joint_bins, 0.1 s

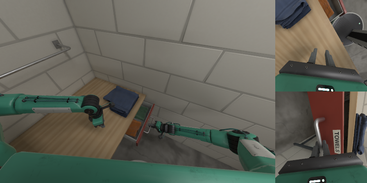R joints 41 37 -99 80 16 10 -60, 502 -82 709, 33 78 -53, 20 50 85, 12. L joints 80 61 -105 136 69 -77 10, 375 246 982, 0 0 -100, -92 -38 0, 28. Torso joints 761. Base. Camera 133 5 1552, 68 5 -73, 7 -100 0

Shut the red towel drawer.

129 123 128 125 128 126 130 1 128 128 128 128 128 128 128 66 128 128 128 128
